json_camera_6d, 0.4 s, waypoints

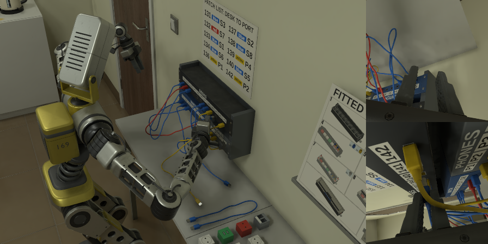R 101 -8 1703, 22 -55 81, -1 83 56, 12. L -209 -259 2014, 40 82 40, 33 -54 77, 28. Base. Camera 1245, 0 -82 -57
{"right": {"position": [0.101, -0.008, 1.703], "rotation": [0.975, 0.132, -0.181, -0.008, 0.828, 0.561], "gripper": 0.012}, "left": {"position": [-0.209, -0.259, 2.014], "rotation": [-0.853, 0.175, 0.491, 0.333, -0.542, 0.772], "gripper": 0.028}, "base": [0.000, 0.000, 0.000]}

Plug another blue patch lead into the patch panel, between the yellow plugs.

{"right": {"position": [0.109, -0.010, 1.707], "rotation": [0.975, 0.126, -0.185, 0.001, 0.823, 0.568], "gripper": 0.000}, "left": {"position": [-0.209, -0.259, 2.014], "rotation": [-0.853, 0.175, 0.491, 0.333, -0.542, 0.771], "gripper": 0.028}, "base": [0.000, 0.000, 0.000]}
